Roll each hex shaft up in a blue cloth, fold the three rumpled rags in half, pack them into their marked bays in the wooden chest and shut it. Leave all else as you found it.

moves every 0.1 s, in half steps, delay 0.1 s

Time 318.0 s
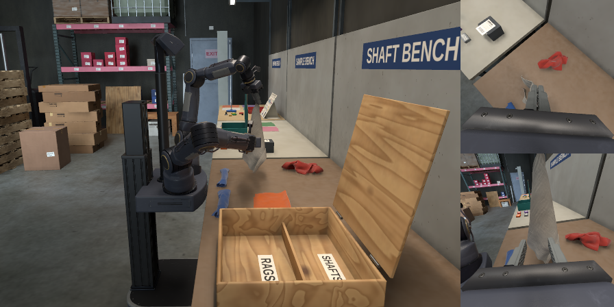C514 R524591689511520597599500489044e475561570 L538546725539586534565500424001e451514748

R498498504503498499500 L498472499503502499500
R498498504 L497474501504502497500
R498498504500498500500 L497474501
R498496504503498499500 L499476502502500496500
R497498501503498499500 L499484502
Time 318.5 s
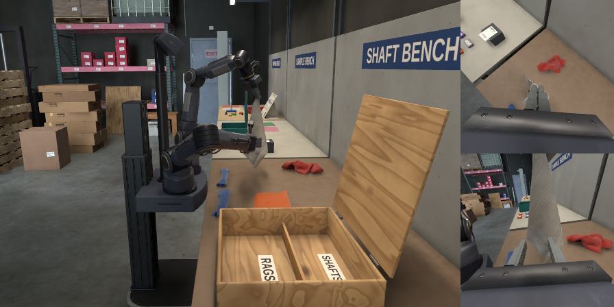C514 R524591690509518598600500490044e477563570 L538539725541584535564500424001e452514746

hold
hold
hold
hold
hold
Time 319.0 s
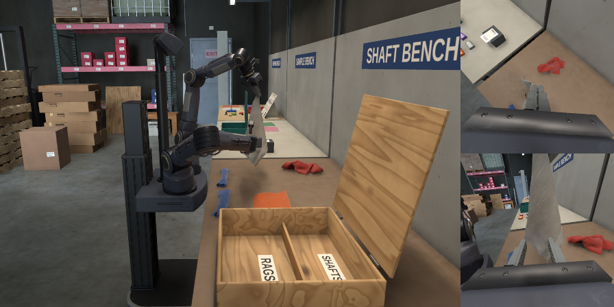C514 R524591690509517598600500491044e477563569 L538538725542584536565500424001e452514746

hold
hold
hold
hold
hold
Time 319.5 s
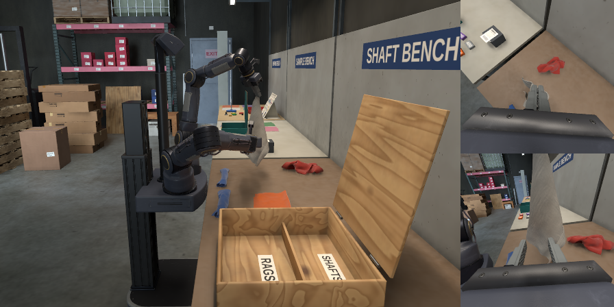C514 R524591690509517598600500491044e477563569 L538538725542584535565500424001e452514746

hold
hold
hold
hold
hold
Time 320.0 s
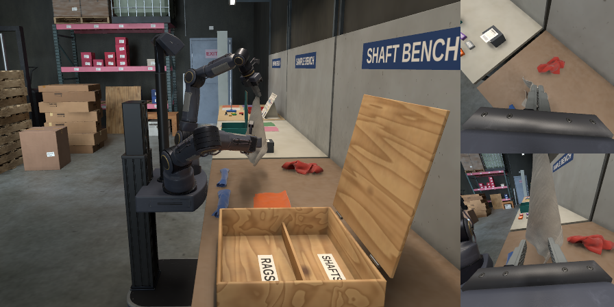C514 R524591690509517598600500491044e477563569 L538538725542584535565500424001e452514746

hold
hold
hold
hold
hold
